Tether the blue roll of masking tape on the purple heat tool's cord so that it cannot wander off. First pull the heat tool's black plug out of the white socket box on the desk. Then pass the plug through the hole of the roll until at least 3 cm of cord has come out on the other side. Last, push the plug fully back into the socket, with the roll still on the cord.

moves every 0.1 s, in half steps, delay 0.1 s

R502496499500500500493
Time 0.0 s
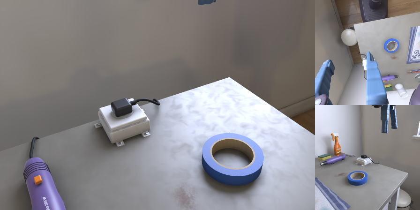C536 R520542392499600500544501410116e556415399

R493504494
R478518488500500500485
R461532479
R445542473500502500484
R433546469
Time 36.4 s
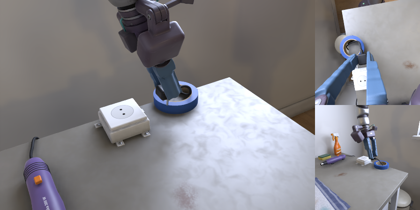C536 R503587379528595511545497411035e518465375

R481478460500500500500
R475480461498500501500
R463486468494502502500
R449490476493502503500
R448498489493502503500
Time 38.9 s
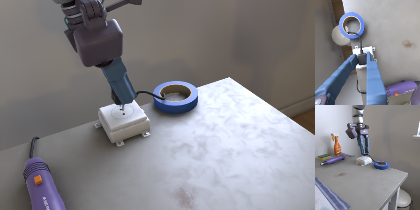C536 R480585373526596506544494410035e511482375

R502508499
R502508499501500502500
R502508499
hold
hold
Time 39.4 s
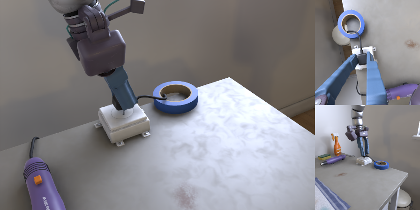C536 R480588373525597507544496410035e511484375

R497504499497500508508
R494504496495500515500
R496502495494500518500
R498500494494502518500
R496496495494502516500
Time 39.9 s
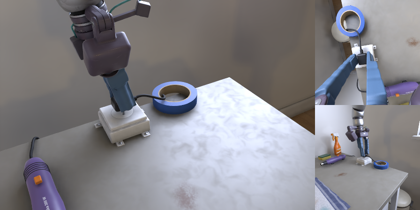C536 R478589372514599505544498410036e514474376

R493496494495502515500
R491494493494502518500
R491494493494502518500
hold
hold
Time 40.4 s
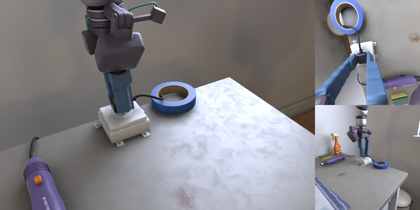C536 R477590371500600500543500410036e517468378

R498492496501500502500
hold
R498492496
hold
hold
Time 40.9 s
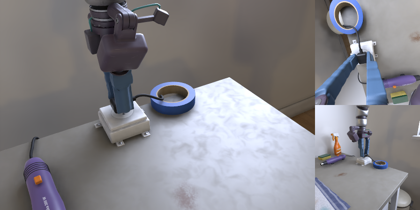C536 R477590371500600501543501410035e517467377

R498494496497500503490
R501496497
R501500497497500503500
R502502499497500503500
R502508499
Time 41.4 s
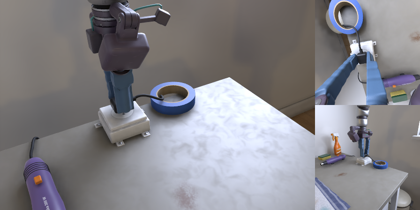C536 R477590372498600500543501410035e518466378

R501516497
R501520497
R501520497
R502526499
R502530499
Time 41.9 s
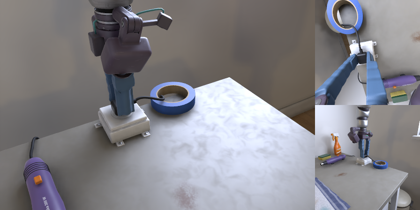C536 R477592372497600500543501410035e518469378

hold
R501524497
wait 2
R502516499
R502508499
R502500499
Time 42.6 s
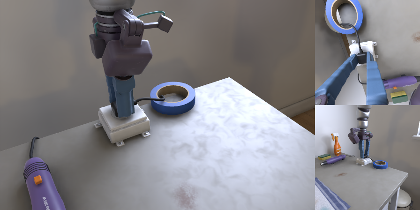C536 R477593372496600499543501410035e518468378

R501494497
R501492497
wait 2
R501494497
R501496497500500500517
hold
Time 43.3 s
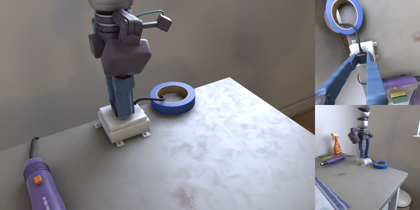C536 R477593372497600499543500410035e518468378

hold
hold
hold
R506486498
R507472495
R507456495
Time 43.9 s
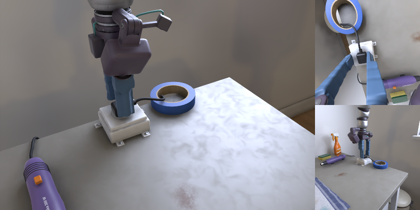C536 R477591371497600499543500410052e519465378

R506444498
R502428499
R500414500
R500412500
R498418501
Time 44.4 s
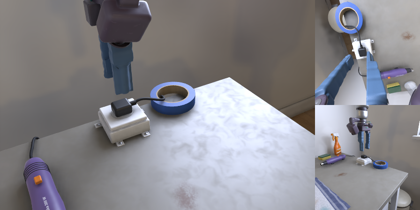C536 R478573371497600499543501410052e523450379

R499432498
R502452499
R499474498
R500490500
hold
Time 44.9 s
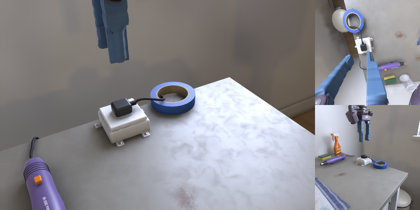C536 R477560371497600499543501410052e525443379

hold
hold
hold
hold
hold
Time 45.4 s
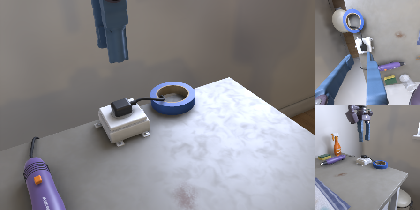C536 R477560371497600499543500410052e525443380

hold
hold
hold
hold
hold
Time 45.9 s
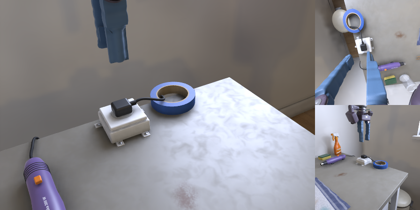C536 R477560371497600499543500410052e525443380

done
